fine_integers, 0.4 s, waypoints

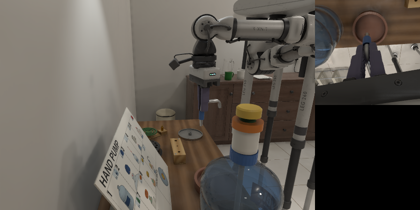R 705 152 305, -3 2 -100, -28 -96 -1, 9. Base. Camera 1105 607 504, -45 -84 -31, -88 48 -2
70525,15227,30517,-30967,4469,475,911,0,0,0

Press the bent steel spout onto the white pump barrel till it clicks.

71415,19815,34505,-31187,-2752,543,17,5,-16,3
